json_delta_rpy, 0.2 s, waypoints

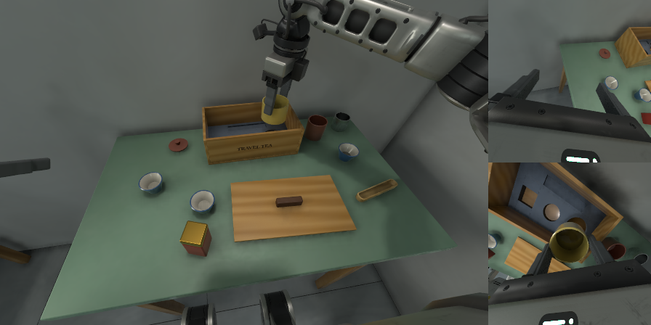R 537 -157 149, 6 7 -100, 73 -68 -1, 67. L 411 365 160, 71 -28 -64, -37 -93 0, 110. Base. Head -9 49. Camera 117 -12 417, 65 -10 -75, -15 -99 0

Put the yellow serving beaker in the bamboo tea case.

{"right": {"position": {"x": 8.4, "y": -11.4, "z": -55.0}, "rotation": {"roll": -0.3, "pitch": -0.4, "yaw": 2.3}, "grip": 0.54}, "left": {"position": {"x": 0.5, "y": -0.4, "z": 0.9}, "rotation": {"roll": -0.5, "pitch": -0.7, "yaw": 0.1}}, "base": {"forward": -0.2, "left": 0.0, "turn_left": 0.0}}
